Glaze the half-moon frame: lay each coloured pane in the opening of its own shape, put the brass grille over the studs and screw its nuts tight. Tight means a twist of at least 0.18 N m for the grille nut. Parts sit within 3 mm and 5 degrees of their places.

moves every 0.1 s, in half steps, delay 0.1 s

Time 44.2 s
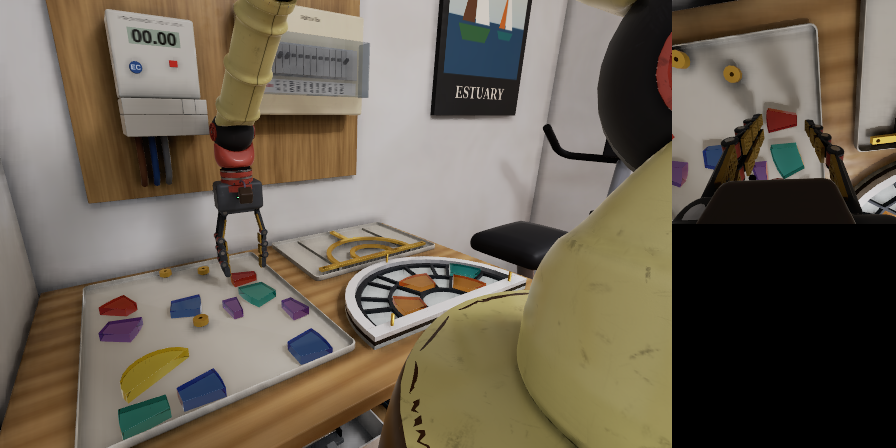C517 R450575431501600500588499547066e498436367

hold
hold
hold
hold
R501510497
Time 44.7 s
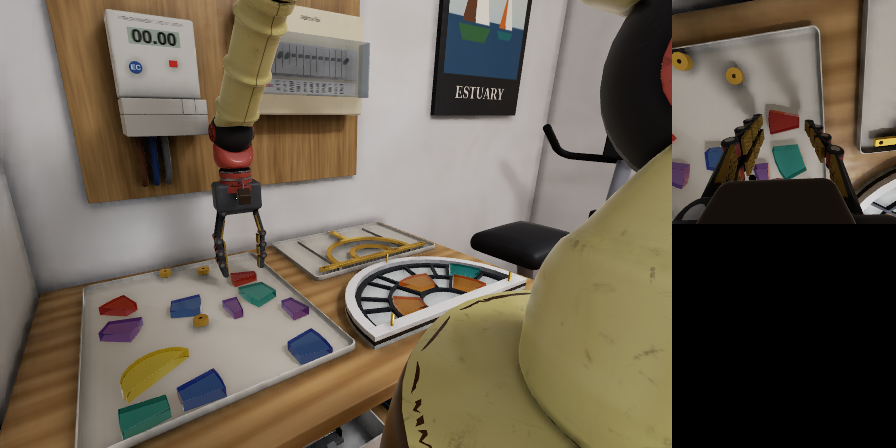C517 R450575431500600500588500547066e498436367

R503522496498500501481
R503518496
R502504499
hold
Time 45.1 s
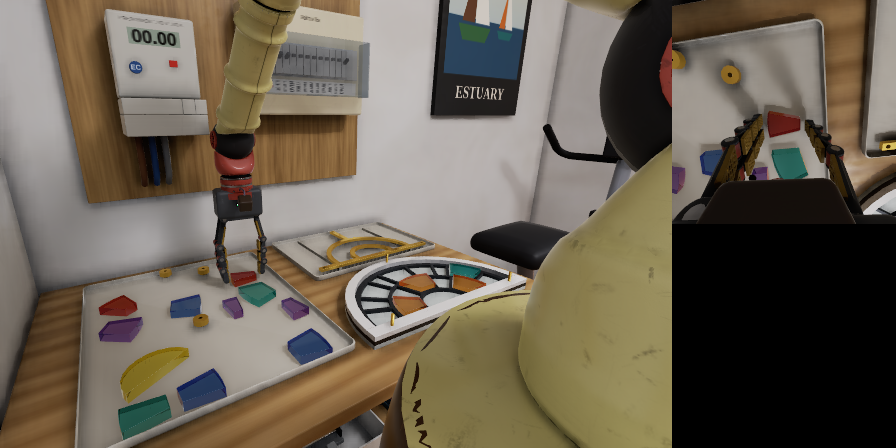C517 R450578431500600499588500547066e497438368

hold
hold
hold
hold
